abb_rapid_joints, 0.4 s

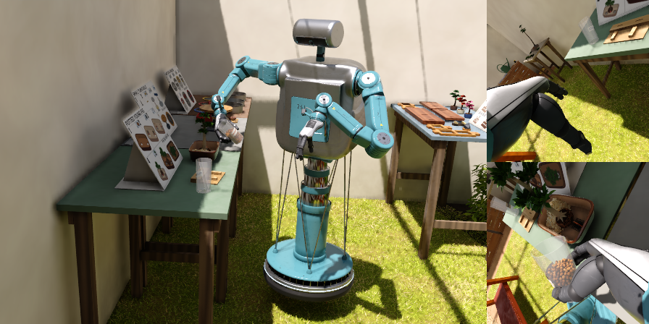R joints 93 127 -126 122 -45 41 -154, 224 -360 90, 12 96 -26, 61 -28 -74, 52, tips 14 12 124, 21 78 125, 4 79 125. L joints 47 28 -55 139 20 -115 67, 394 109 121, 0 0 -100, -100 0 0, 96, tips 15 12 123, 21 -106 124, 4 -106 125. Torso joints 300. Base. Camera 2160 906 678, -81 -50 -30, -53 84 4
T_ROB_R: MoveAbsJ [92.7,127.3,-126.0,122.1,-45.4,40.8,-153.7], vmax, fine, tool0;
T_ROB_R: g_MoveTo 51.7;
T_ROB_R: Set_thumb [14.4,12.0,124.2];
T_ROB_R: Set_index [21.4,78.2,125.1];
T_ROB_R: Set_middle [3.8,79.3,125.0];
T_ROB_L: MoveAbsJ [46.8,28.4,-55.3,138.5,19.6,-114.6,66.7], vmax, fine, tool0;
T_ROB_L: g_MoveTo 96.0;
T_ROB_L: Set_thumb [15.2,12.0,123.1];
T_ROB_L: Set_index [21.2,-105.7,124.2];
T_ROB_L: Set_middle [4.1,-106.2,125.3];
Set_torso [299.9];
Set_base [0.0,0.0,0.0];

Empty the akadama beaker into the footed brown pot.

T_ROB_R: MoveAbsJ [88.1,115.6,-120.6,111.7,-37.7,53.6,-139.5], vmax, fine, tool0;
T_ROB_R: g_MoveTo 36.8;
T_ROB_R: Set_thumb [15.4,23.4,123.2];
T_ROB_R: Set_index [21.3,71.7,124.2];
T_ROB_R: Set_middle [4.0,74.5,124.1];
